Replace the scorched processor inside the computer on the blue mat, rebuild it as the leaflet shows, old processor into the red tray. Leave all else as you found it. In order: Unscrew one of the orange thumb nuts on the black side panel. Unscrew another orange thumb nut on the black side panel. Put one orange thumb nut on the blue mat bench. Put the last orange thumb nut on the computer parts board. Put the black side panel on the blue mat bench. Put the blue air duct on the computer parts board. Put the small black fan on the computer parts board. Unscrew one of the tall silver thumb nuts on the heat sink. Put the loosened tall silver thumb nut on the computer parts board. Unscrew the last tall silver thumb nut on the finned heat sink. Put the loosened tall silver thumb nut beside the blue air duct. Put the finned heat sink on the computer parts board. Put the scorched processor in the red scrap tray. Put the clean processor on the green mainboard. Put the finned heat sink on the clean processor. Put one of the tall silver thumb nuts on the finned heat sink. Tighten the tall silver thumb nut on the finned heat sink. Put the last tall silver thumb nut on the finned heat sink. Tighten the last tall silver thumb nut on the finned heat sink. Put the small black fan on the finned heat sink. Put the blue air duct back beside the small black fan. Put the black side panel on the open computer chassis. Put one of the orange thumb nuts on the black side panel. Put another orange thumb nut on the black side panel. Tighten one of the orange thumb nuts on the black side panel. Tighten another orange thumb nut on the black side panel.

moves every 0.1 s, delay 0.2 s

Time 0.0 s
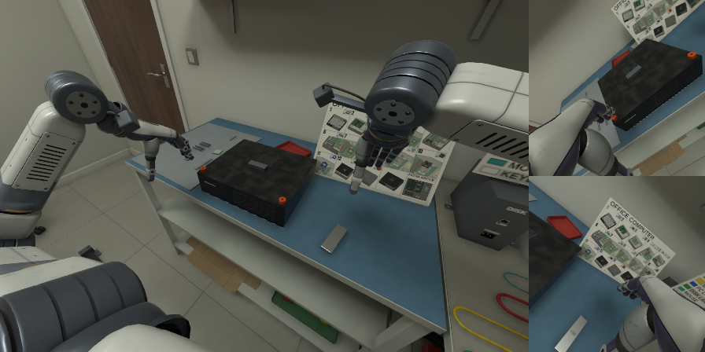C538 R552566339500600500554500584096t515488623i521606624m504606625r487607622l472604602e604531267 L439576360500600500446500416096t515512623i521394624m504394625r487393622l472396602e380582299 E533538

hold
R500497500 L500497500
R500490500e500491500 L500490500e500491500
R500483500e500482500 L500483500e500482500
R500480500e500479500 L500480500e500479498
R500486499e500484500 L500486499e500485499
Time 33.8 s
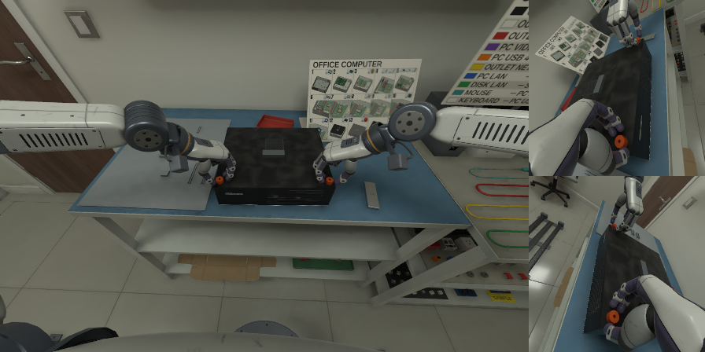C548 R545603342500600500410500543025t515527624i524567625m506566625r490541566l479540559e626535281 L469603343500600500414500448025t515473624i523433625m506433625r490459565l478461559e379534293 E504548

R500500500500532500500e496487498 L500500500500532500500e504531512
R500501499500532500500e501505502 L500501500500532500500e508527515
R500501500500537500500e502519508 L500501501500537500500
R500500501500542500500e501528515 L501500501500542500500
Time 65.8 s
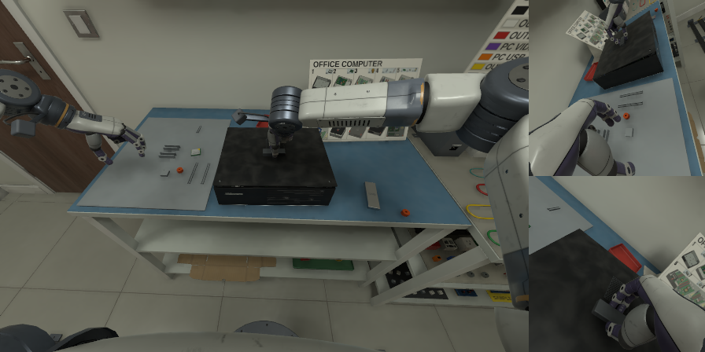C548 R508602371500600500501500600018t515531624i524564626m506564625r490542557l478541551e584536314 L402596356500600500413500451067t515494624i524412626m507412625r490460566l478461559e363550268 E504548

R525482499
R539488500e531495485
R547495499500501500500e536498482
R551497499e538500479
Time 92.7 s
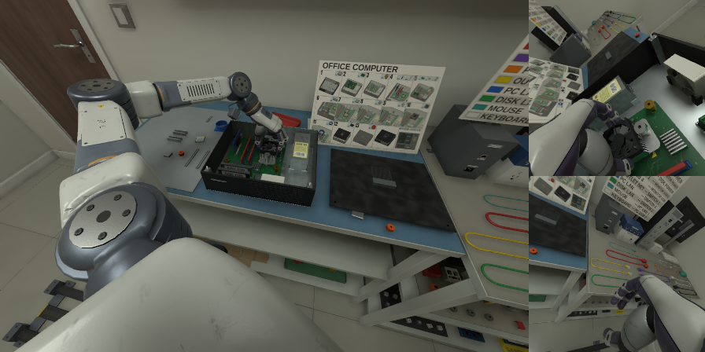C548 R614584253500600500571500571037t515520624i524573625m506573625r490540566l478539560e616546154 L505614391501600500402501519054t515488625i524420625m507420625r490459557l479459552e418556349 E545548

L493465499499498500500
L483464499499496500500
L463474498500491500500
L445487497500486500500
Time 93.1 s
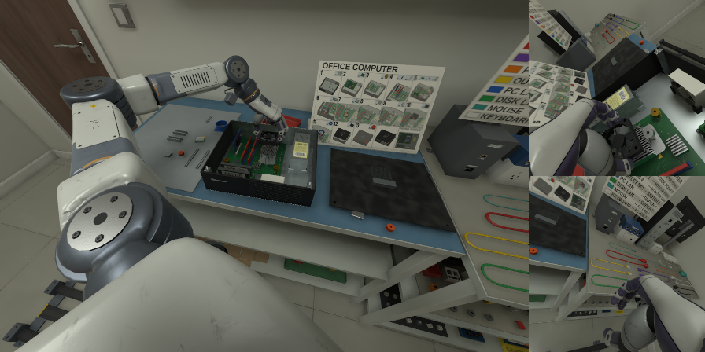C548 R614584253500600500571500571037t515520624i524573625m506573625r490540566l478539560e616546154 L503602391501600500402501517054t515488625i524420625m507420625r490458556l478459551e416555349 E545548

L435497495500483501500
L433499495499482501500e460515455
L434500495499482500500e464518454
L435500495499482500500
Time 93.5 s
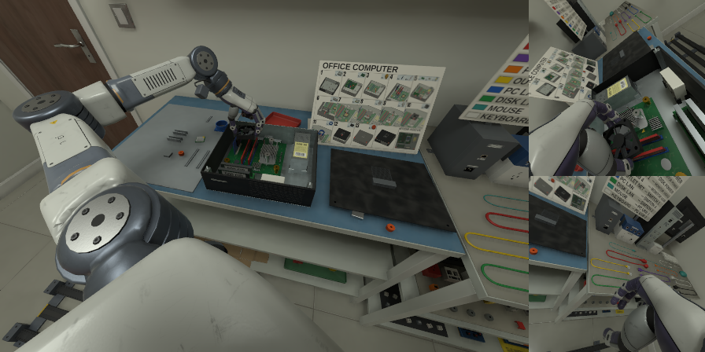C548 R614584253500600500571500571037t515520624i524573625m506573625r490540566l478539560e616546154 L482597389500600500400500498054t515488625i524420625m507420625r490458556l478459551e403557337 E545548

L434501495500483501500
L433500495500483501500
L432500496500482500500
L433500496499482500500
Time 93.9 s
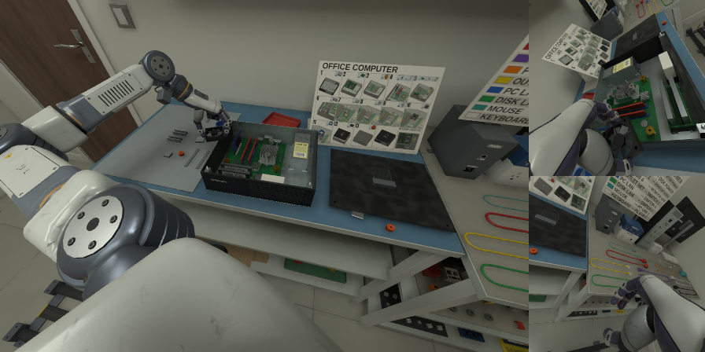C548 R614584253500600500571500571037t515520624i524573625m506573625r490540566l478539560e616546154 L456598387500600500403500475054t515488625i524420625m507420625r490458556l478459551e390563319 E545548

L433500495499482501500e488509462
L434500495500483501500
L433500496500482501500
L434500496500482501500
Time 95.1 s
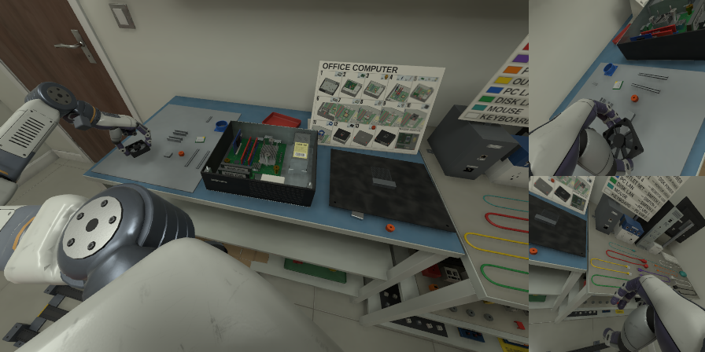C548 R614584253500600500571500571037t515520624i524573625m506573625r490540566l478539560e616546154 L393611383500600500434500425054t515489625i524420625m507420625r490458556l478459551e381572287 E545548

L500526499
L501514500
L501506500
L500504500
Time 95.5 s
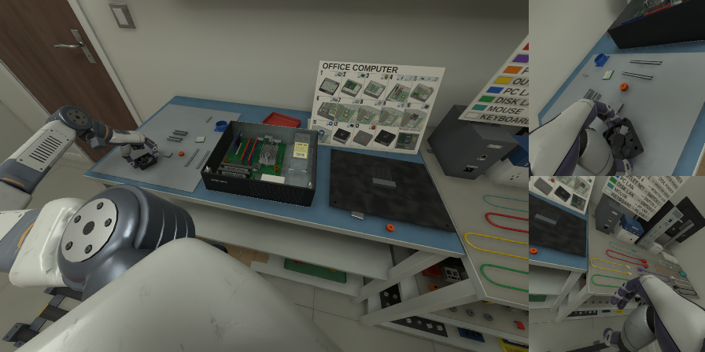C548 R614584253500600500571500571037t515520624i524573625m506573625r490540566l478539560e616546154 L393624382500600499434500425054t515489625i524420625m507420625r490458556l478459551e382577286 E545548

L500503500
hold
hold
Lt501494500i500503500m500503500
Lt500499500i500499500m500500501
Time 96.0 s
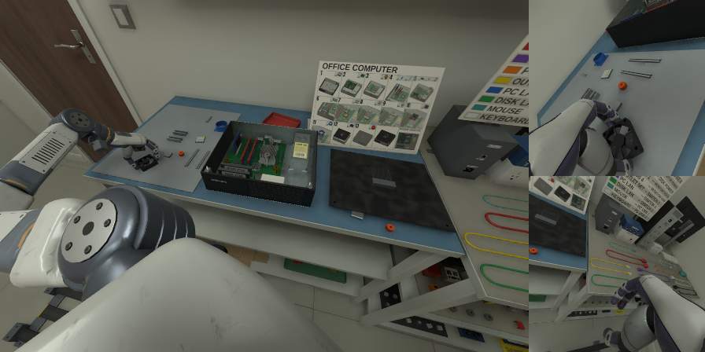C548 R614584253500600500571500571037t515520624i524573625m506573625r490540566l478539560e616546154 L393626383500600500434500425054t515489625i524420625m507420625r490458556l478459551e382578286 E545548

Lt500502500i500498500m500498500
Lt500504500i500496500m500495500
Lt500507500i500491500m500490500r500501502l500501501
Lt500508500m500489500r500501506l501503503
Li499494500m500490500r500501505l500502505
Lt500501500m499493500
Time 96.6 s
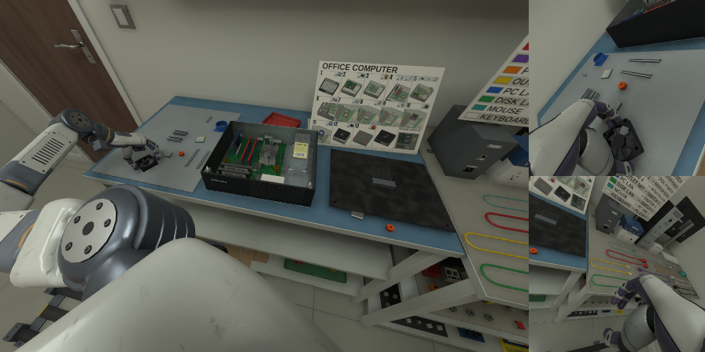C548 R614584253500600500571500571037t515520624i524573625m506573625r490540566l478539560e616546154 L393626383500600500434500425065t515494625i524414625m507414625r490459557l478459551e382578286 E545548

Lt500498500i499500500r500500502l500500502
Lr500500502l501500502
Lm500499501r500500502
Lt500498500i500502500m500501501r500500504l501500503
Lt500494500i500504500m500505500r500500501l500500501
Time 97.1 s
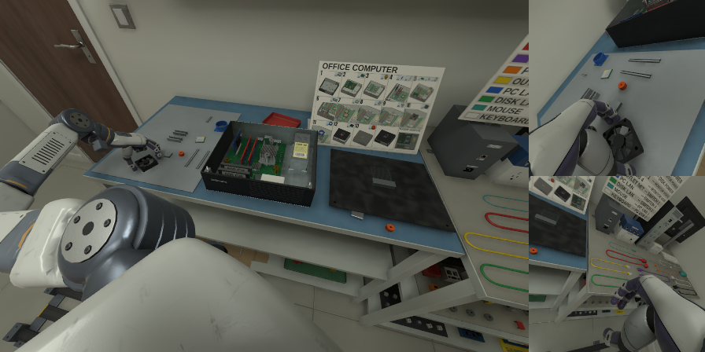C548 R614584253500600500571500571037t515520624i524573625m506573625r490540566l478539560e616546154 L393626383500600500434500425073t515497625i523410625m506407625r490459563l478461556e382578286 E545548

Lt501489500i500506500m500507500r500500497l500499498
L500498500t501489500m500508500r500500497l501500497
L500493500t500492500i500502500r500500497l501499497
L500483501t500499500i500499500m500501500r500500497l501499498
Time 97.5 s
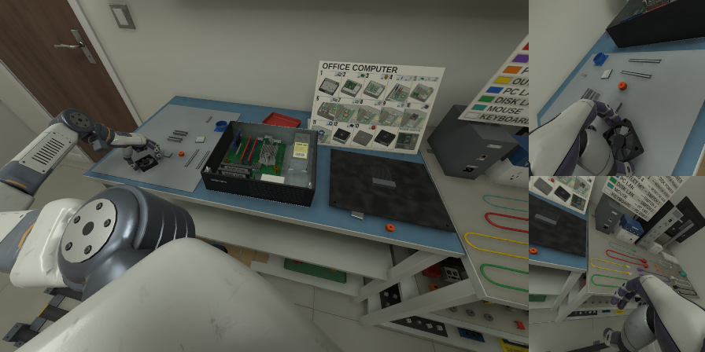C548 R614584253500600500571500571037t515520624i524573625m506573625r490540566l478539560e616546154 L393626382500600500434500425062t515491625i523415625m506412625r490459563l478461557e382578286 E545548

L500470501t499504500i500503500m500501500
L500461500t500503500r500499500l500500501
L500458500t500507500i500496500m500497500r500500502
L499458500t500507500i500493500m500495500r500501505l500501505
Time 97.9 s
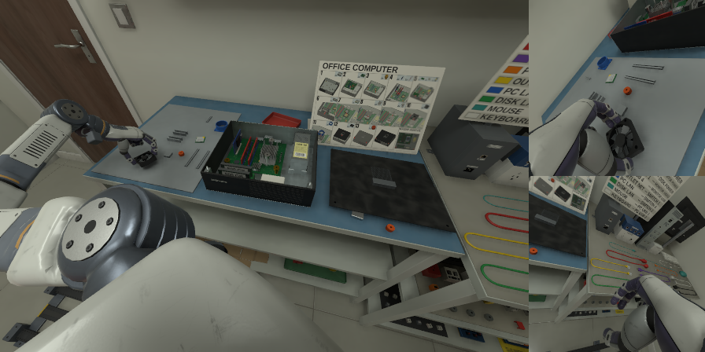C548 R614584253500600500571500571037t515520624i524573625m506573625r490540566l478539560e616546154 L393618383500600500434500425058t515489625i523417625m506415625r490459560l479460554e382575286 E545548

L500459500r500501505e498487506
L500468500r500501503l500501503e499492506
L500482500r500500502
hold
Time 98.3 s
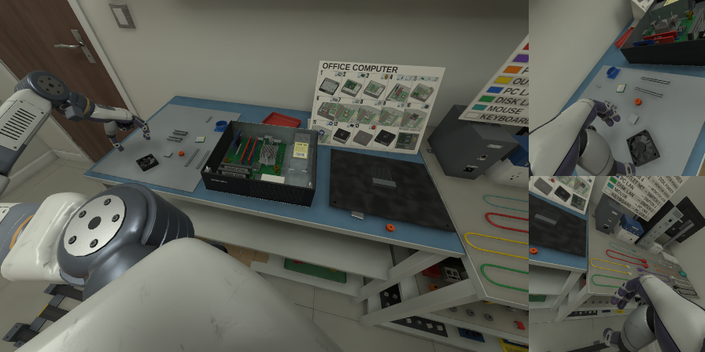C548 R614584253500600500571500571037t515520624i524573625m506573625r490540566l478539560e616545154 L393601383500600500434500425070t515495625i523411625m506411625r490460565l479461559e381569287 E545548

hold
hold
hold
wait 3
Li500499500m500501500
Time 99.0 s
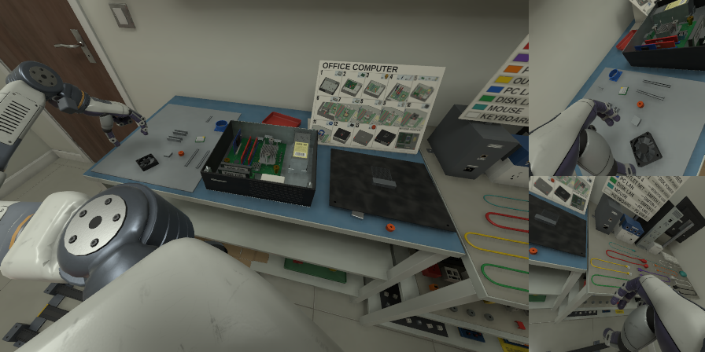C548 R614584253500600500571500571037t515520624i524573625m506573625r490540566l478539560e616546154 L393598383500600500434500425071t515496625i523411625m506411625r490460566l478461559e381568288 E545548

Lt500504500i498495501m500512498
Lt500509500i495492501m499534482
Lt501510500i495487499m500541463
Lt500509499i494492498m500532458
Lt500508498i496493498m501514470
hold
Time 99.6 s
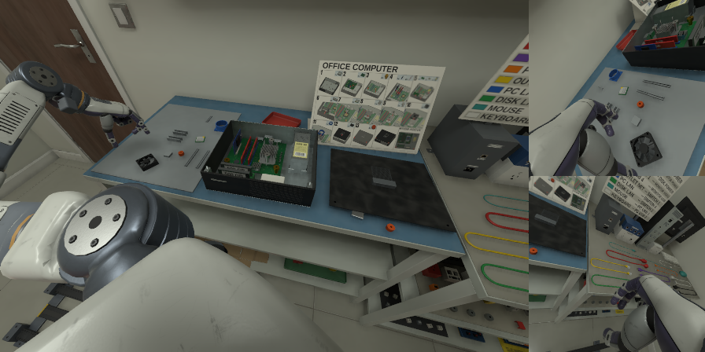C548 R614584253500600500571500571037t515520624i524573625m506573625r490540566l478539560e616546154 L393598383500600500434500425067t515504625i519401626m505443608r490460566l478461559e381568288 E545548

Lm501501494
Lm500500496
hold
L502500500500502500500t500492502i499508502
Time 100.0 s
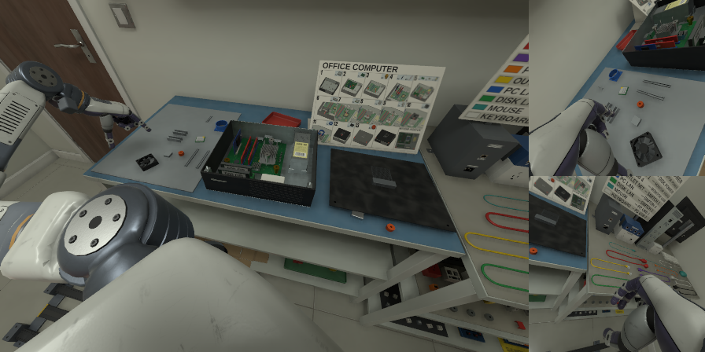C548 R614584253500600500571500571037t515520624i524573625m506573625r490540566l478539560e616546154 L393598383500600500434500425071t515512623i515395624m506457578r490460566l478461559e381568288 E545548

L522500499500516500500t500483502i500517502m500500499
L545500499500533500500t500484501i500516501
L562499500500545500500t500489500i500511500
L565499500500547500500t500492499i500510499
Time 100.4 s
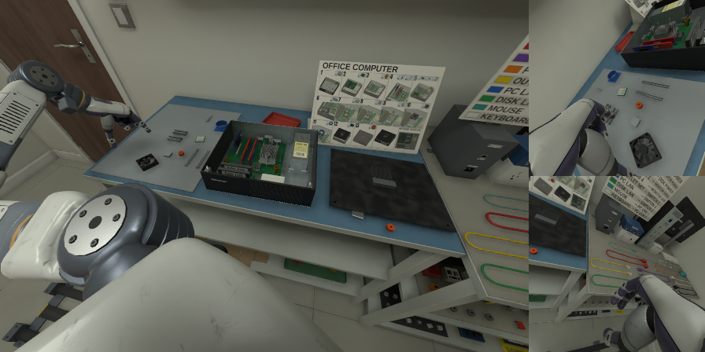C548 R614584253500600500571500571037t515520624i524573625m506573625r490540566l478539560e616546154 L395598382500600500429500430061t515505625i515403626m506457575r490460566l478461559e381568289 E545548

L565499499499547499500t500488500i500512500
L564498498499547499500t500488500i500512500
L565498499500548499500t500489500i500512500
L565499499500548500500t500491500i500505500
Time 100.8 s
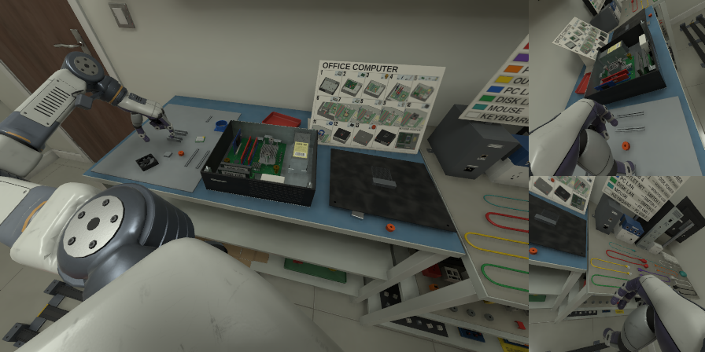C548 R614584253500600500571500571037t515520624i524573625m506573625r490540566l478539560e616546154 L419598382500600500401500483038t515490624i515419625m506457574r490460566l478461559e384567304 E545548

L564499499500548500500t500491500i500505500
L563499498499547500500t500501500
L563499498499546499500t501497499i501509499m500500499r500500498l500499499
L564499499500546499500t500499500i500501500m500499500r500499500l501500500
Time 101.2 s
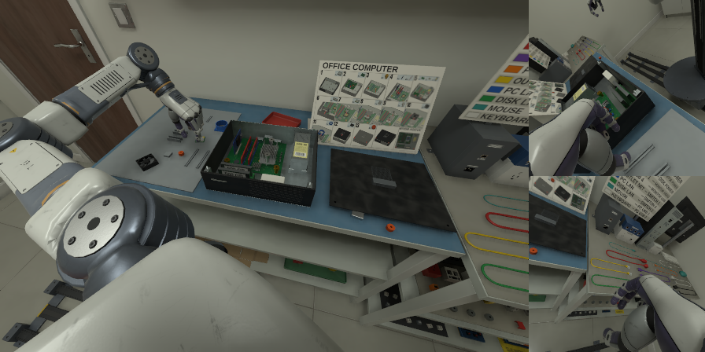C548 R614584253500600500571500571037t515520624i524573625m506573625r490540566l478539560e616546154 L445597382500600500412499548020t515478625i515428625m506457574r490460566l478461559e393561324 E545548

L565499499500547499500t500493499i500504499m500500499r500500499
L564499499500547500500t499500500i499500500m500500501r500500501l500500501e561483545
L564498498500547500500t500496499i500505499m500500499r500500499l500500499e567481541
L563499499500546500500t500499500i499500500m500500501r500500501l500500501
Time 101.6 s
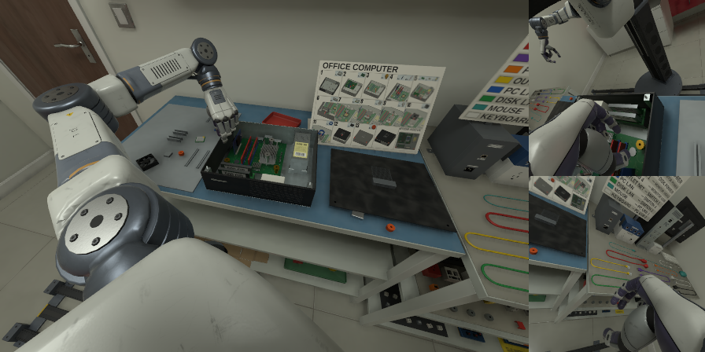C548 R614584253500600500571500571037t515520624i524573625m506573625r490540566l478539560e616546154 L470597381500600500458500591016t515475624i516433625m506456574r490460565l479461559e411555345 E545548

L557506498500541500500t501495499i501504499m500500499r500500499l500500499
L549515498500536500500t500501501i500497501m500500501r500500501l500500501
L531524499501523499500
L515529500501512499500
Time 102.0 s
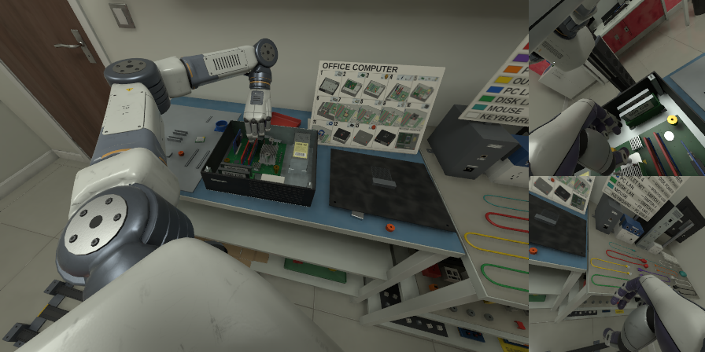C548 R614584253500600500571500571037t515520624i524573625m506573625r490540566l478539560e616546154 L494597381500600499518501598011t515472624i515435625m506457574r490460566l479461559e438549359 E545548

L503522500i499499500
L500510500
hold
hold
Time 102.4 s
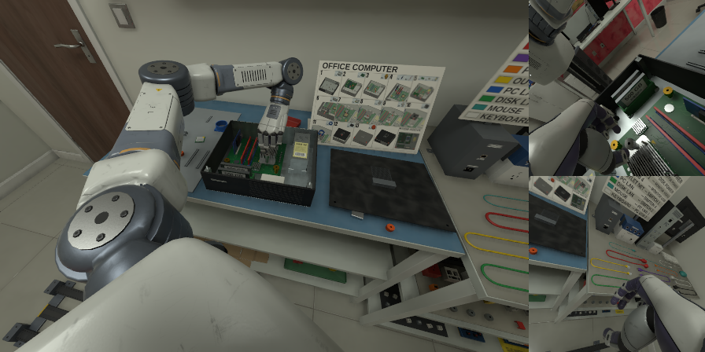C548 R614584253500600500571500571037t515520624i524573625m506573625r490540566l478539560e616546154 L503607380500600500540500592014t515474625i515432626m506457574r490460566l478461560e448552362 E545548

hold
L500510500e501499500
L500520500499500501500
L500520500
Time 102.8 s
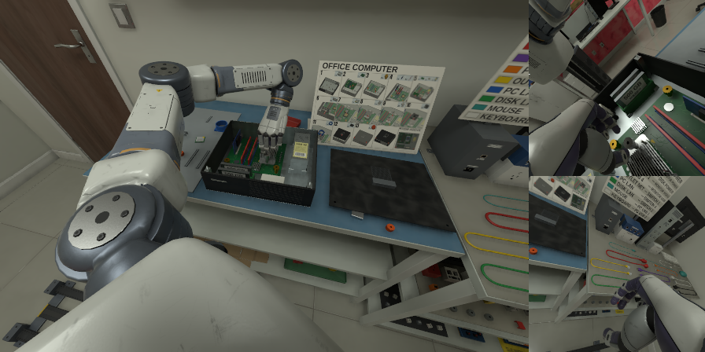C548 R614584253500600500571500571037t515520624i524573625m506573625r490540566l478539560e616546154 L503607380501600500540500592015t515474625i515432625m506457574r490460566l478461560e448552362 E545548

L500513500t500494500i500505500
hold
Lt500494500i500505500
Lt500495500i501506500
